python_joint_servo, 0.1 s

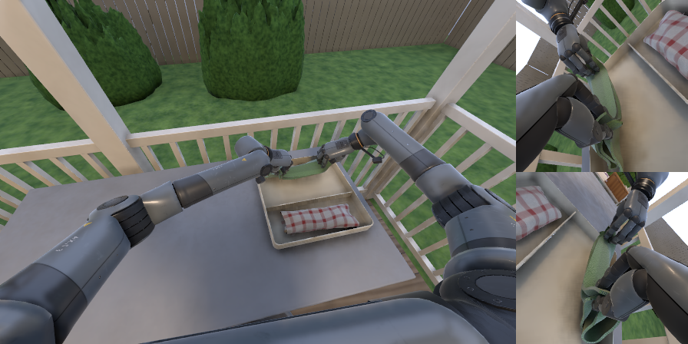R joints 34 56 -28 66 109 -74 -95, 608 -353 901, 22 13 -97, 4 99 14, 2, tips 15 31 124, 24 49 125, 6 51 126, -13 48 122. L joints 55 16 -66 77 58 -39 -19, 590 -170 905, 23 -11 -97, -15 98 -15, 5, tips 15 -30 125, 24 -51 125, 6 -54 126, -13 -49 121. Torso joints 727. Base. Head -8 50. Camera 126 -11 1477, 64 -9 -77, -14 -99 0
right.servo_j([0.600, 0.970, -0.486, 1.150, 1.894, -1.289, -1.664])
right.gripper.move(0.002)
right.move_thumb(0.015, 0.031, 0.124)
right.move_index(0.024, 0.049, 0.125)
right.move_middle(0.006, 0.051, 0.126)
right.move_ring(-0.013, 0.048, 0.122)
left.servo_j([0.965, 0.276, -1.151, 1.337, 1.013, -0.682, -0.325])
left.gripper.move(0.005)
left.move_thumb(0.015, -0.030, 0.125)
left.move_index(0.024, -0.051, 0.125)
left.move_middle(0.006, -0.054, 0.126)
left.move_ring(-0.013, -0.049, 0.121)
torso.move(0.727)
base.move(0.000, 0.000, 0.000)
head.move(-0.141, 0.873)

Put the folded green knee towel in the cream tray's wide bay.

right.servo_j([0.553, 1.008, -0.519, 1.200, 1.922, -1.290, -1.642])
right.gripper.move(0.000)
right.move_thumb(0.022, 0.074, 0.102)
right.move_index(0.022, 0.025, 0.111)
right.move_middle(0.006, 0.036, 0.117)
right.move_ring(-0.013, 0.048, 0.121)
left.servo_j([0.921, 0.286, -1.164, 1.381, 1.020, -0.698, -0.303])
left.gripper.move(0.000)
left.move_thumb(0.023, -0.076, 0.102)
left.move_index(0.022, -0.024, 0.111)
left.move_middle(0.006, -0.037, 0.117)
left.move_ring(-0.012, -0.048, 0.121)
